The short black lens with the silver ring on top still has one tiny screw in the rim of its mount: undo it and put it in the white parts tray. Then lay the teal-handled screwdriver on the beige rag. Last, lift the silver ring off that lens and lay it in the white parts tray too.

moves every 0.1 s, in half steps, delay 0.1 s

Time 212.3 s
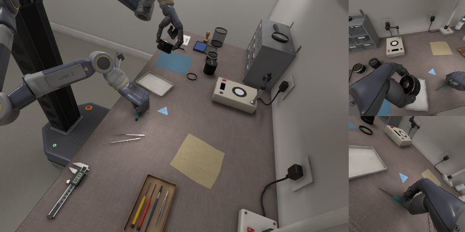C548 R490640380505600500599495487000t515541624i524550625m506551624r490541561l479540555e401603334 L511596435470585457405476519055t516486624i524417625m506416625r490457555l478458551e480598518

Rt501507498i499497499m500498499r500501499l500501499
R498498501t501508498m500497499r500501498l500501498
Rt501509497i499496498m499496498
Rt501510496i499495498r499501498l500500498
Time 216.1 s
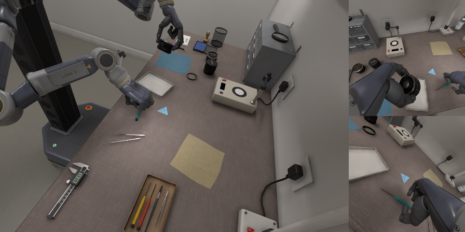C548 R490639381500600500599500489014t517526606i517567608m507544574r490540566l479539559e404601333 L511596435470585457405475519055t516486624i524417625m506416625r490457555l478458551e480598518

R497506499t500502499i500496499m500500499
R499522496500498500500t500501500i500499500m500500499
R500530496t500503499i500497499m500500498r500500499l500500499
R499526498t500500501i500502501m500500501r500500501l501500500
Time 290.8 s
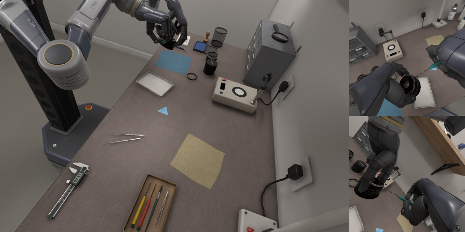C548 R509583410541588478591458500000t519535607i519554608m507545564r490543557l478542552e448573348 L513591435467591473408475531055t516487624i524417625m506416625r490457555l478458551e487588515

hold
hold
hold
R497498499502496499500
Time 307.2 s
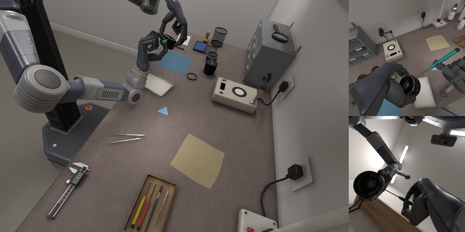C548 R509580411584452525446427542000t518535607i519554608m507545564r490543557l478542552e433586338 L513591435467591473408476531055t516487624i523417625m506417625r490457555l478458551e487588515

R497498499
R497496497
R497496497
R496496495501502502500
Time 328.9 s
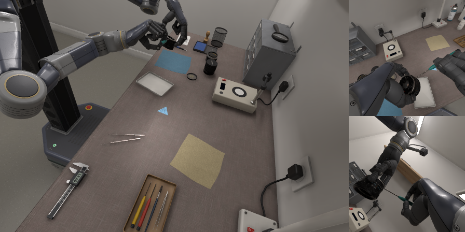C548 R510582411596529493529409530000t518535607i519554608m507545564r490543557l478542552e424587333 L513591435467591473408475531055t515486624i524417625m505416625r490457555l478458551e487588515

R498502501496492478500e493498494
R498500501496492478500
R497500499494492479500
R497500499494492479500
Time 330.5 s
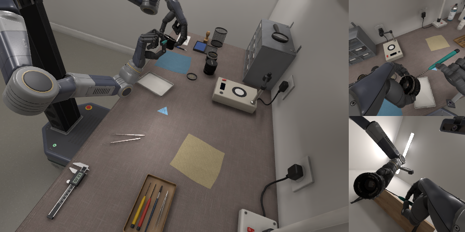C548 R509581411591463518459419542000t518535607i519554608m507545564r490543557l478542552e431585336 L513591435467591473408475531055t515486624i524417625m505416625r490457555l478458551e487588515

R500500500494492479500
R498500501494492481500 Lt503458487m502521494
R498500501497496488500
hold
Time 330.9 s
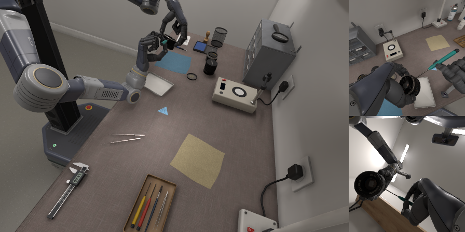C548 R509581412584452524446427542000t518535607i519554608m507545564r490543557l478542552e434585339 L513591435467591473408475531055t514486624i524417625m507416625r490457555l478458551e487588515

hold
R497498499500500500500
Lt507458487
hold
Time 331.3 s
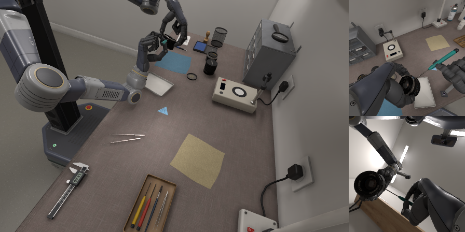C548 R509581411584452525446427542000t518535607i519554608m507545564r490543557l478542552e434585339 L513591435467591473408476531055t513486624i525417625m507416625r490457555l478458551e487588515

hold
hold
R497498499
hold
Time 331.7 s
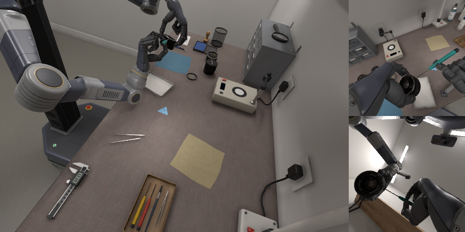C548 R509581411584452524446427542000t518535607i519554608m507545564r490543557l478542552e434585339 L513591435467591473408475531055t515486624i525417625m507416625r490457555l478458551e487588515

R497498497
R497496497
R497496497
R499496496
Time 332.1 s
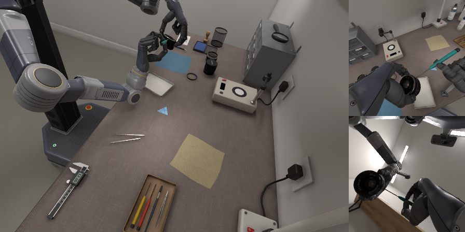C548 R509580411584452524446427542000t518535607i519554608m507545564r490543557l478542552e434585338 L513591435467591473408475531055t515487624i525417625m507416625r490457555l478458551e487588515

R499498496
R497498497
hold
hold
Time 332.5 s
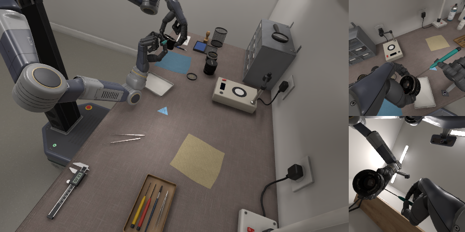C548 R509580410584452524446427542000t518535607i519554608m507545564r490543557l478542552e434584338 L513591435467591473408475531055t515487624i525417625m507416625r490457555l478458551e487588515

hold
hold
Lt506458487i496522496m499521494
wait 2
R498496501504506516500
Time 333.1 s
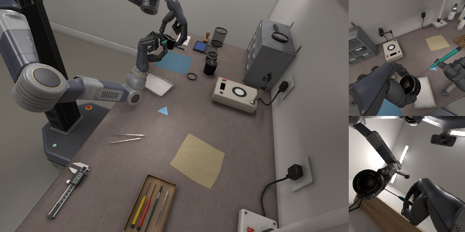C548 R509580410584452524446427542000t518535607i519554608m507545564r490543557l478542552e434584338 L513591435467591473408475531055t519487625i523417625m506417624r490457555l478458551e487588515

R496494500510514537500 Lt502457487m500520495
R493492499513522555500
R493492499516526567500
R494494500515524565500e438536484 Lt500457487
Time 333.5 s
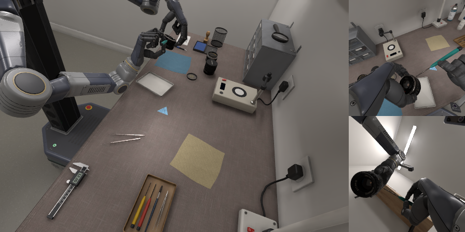C548 R509580409599487507485409540000t518535607i519554608m507545564r490543557l478542552e423586332 L513591435467591473408475531055t519487625i523417625m505417624r490457555l478458551e487588515

R496496501512520558500e438566506
R497494499513520553500e450580526
R497490499512518551500e487556531
R498492501511518549500e530512522 Li499521497
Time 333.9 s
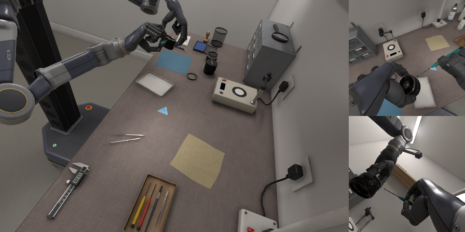C548 R509580408596528493529409529000t518535607i519554608m507545564r490543557l478542552e414600335 L513591435467591474408475531055t516487625i523417625m505417624r490457555l478458551e487588515

R501498502511518549500
R503500503510518552500e571490532
R503500501512522558500
R503498501513524566500
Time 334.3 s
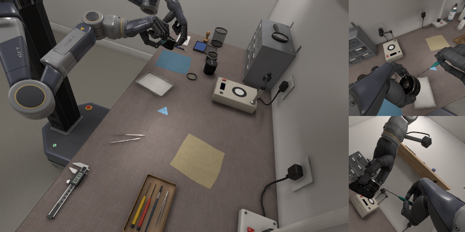C548 R509581408575564484566426515000t518535607i519554608m507545564r490543557l478542552e429597342 L513591435467591474408475531055t516487624i524417625m505417624r490457555l478458551e487588515

R501498504515522563500
R500498504512518551500e571444538
R498498501506512532500
R496498501503506512500
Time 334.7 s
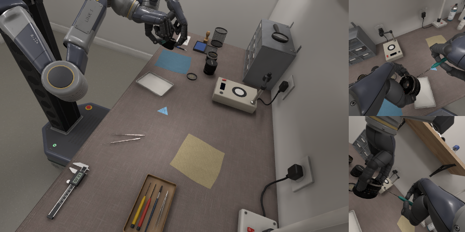C548 R509582409544588482590456500000t518535607i519554608m507545564r490543557l478542552e445586351 L513591435467591473408475531055t516487624i524417625m505417624r490457555l478458551e487588515

hold
R498500501 Lt502458487m501521495
Re500492494
hold
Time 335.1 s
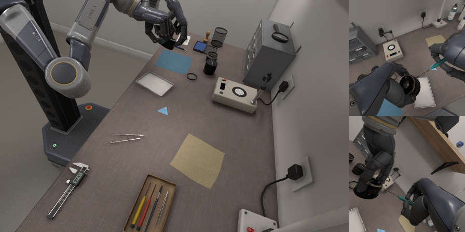C548 R509582409543589483590456499000t518535607i519554608m507545564r490543557l478542552e446585351 L513591435467591473408476531055t515487624i524417625m506416625r490457555l478458551e487588515

hold
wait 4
R498498501
Re501474487
Re501452476
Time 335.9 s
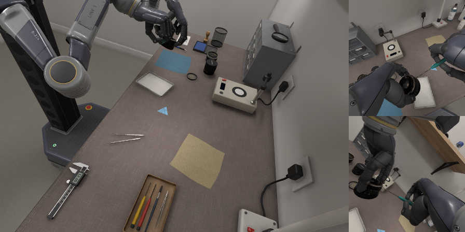C548 R509582409543589483590456499000t518535607i519554608m507545564r490543557l478542552e446583350 L513591435467591473408475531055t514487624i524417625m506416625r490457555l478458551e487588515

Re499444470
Re498442473
Re499456481
hold
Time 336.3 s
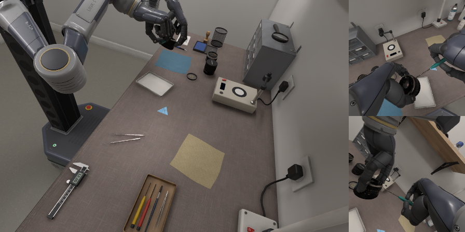C548 R509582409543589482590456499000t518535607i519554608m507545564r490543557l478542552e446571345 L513591435467591473408475531055t514487624i524417625m506416625r490457555l478458551e487588515

hold
hold
hold
R497500499501498502500 Lt505458487
R499500498501496502500
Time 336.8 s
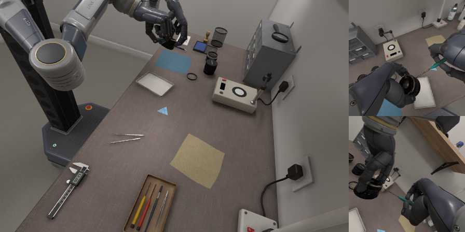C548 R509582409543589483590456499000t518535607i519554608m507545564r490543557l478542552e446571344 L513591435467591473408475531055t514487624i524417625m506416625r490457555l478458551e487588515

R502502499503494501500
R501502504
R500500504
R498500505
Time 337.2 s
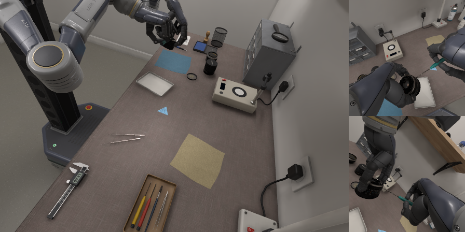C548 R509583409542589485591457501000t518535607i519554608m507545564r490543557l478542552e445572344 L513591435467591473408475531055t515487624i524417625m506416625r490457555l478458551e487588515

hold
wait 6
R498498501
hold
hold
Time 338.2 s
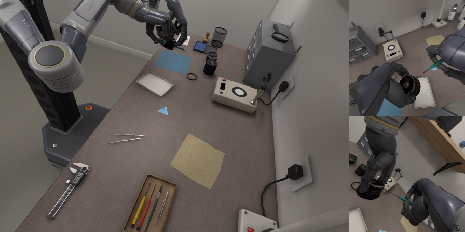C548 R510583410542589485590457501000t518535607i519554608m507545564r490543557l478542552e445572344 L513591435467591473408475531055t515487624i524417625m506416625r490457555l478458551e487588515

R498500501
hold
hold
hold
hold
hold
hold
hold
hold
hold
hold
R498498501
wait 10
R497498499
R495498498
hold
